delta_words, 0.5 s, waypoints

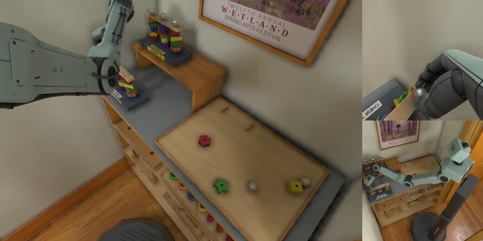R -337 502 816, -2 100 1, -87 -2 49, 18, tips 17 38 148, 31 74 149, 8 76 149, -13 48 76. Base. Camera 678, 0 76 64, 100 0 0

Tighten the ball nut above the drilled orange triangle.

R left 1 cw 39 close 16t505514496i499491498m499491497r500501495 B500500500
